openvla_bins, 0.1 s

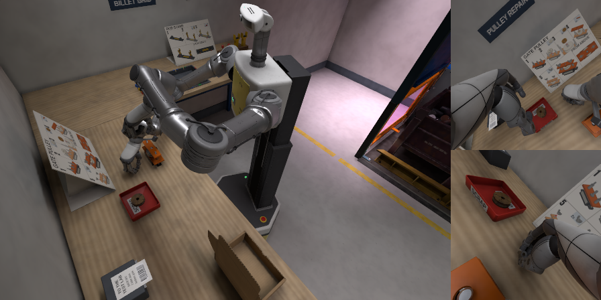R -449 94 1167, -4 69 72, -51 61 -61, 12, tips 16 37 134, 25 66 135, 7 65 135, -11 44 70. L -324 -56 898, -5 69 72, 86 -34 39, 22, tips 15 -24 122, 17 -78 124, 7 -47 80, -11 -44 71. Base. Camera 938, 4 -70 -72

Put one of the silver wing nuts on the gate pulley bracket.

128 126 126 128 128 128 0 128 128 128 128 127 128 128 128 128 128 128 127 128 128 128 128 128 128 55 128 128 128 128 128 128 128 128 128 128 128 128 128 128 128
